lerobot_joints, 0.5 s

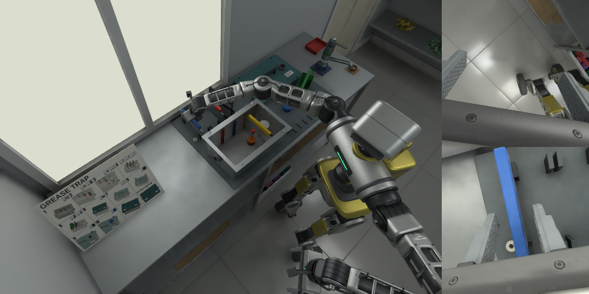R joints 84 45 -96 47 71 -70 69, 595 -508 116, 19 -36 -91, -88 -47 0, 41. L joints -14 112 20 124 110 -64 14, 382 291 263, 24 -19 -95, -43 -90 7, 110. Torso joints 470. Base. Camera 647 329 1219, -13 -50 -86, -97 23 1
{"right_j1.pos": 83.9, "right_j2.pos": 45.4, "right_j3.pos": -96.0, "right_j4.pos": 46.7, "right_j5.pos": 71.5, "right_j6.pos": -69.7, "right_j7.pos": 69.3, "right_grip.pos": 38, "left_j1.pos": -14.1, "left_j2.pos": 111.7, "left_j3.pos": 20.2, "left_j4.pos": 123.8, "left_j5.pos": 110.1, "left_j6.pos": -64.4, "left_j7.pos": 14.0, "left_grip.pos": 100, "t1.pos": 470.0, "forward.pos": 0.0, "left.pos": 0.0, "turn_left.pos": 0.0}

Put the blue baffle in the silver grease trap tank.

{"right_j1.pos": 85.2, "right_j2.pos": 46.0, "right_j3.pos": -95.7, "right_j4.pos": 47.8, "right_j5.pos": 71.3, "right_j6.pos": -71.2, "right_j7.pos": 69.2, "right_grip.pos": 6, "left_j1.pos": -14.0, "left_j2.pos": 111.6, "left_j3.pos": 20.1, "left_j4.pos": 123.8, "left_j5.pos": 110.0, "left_j6.pos": -64.4, "left_j7.pos": 14.0, "left_grip.pos": 100, "t1.pos": 470.2, "forward.pos": 0.0, "left.pos": 0.0, "turn_left.pos": 0.0}
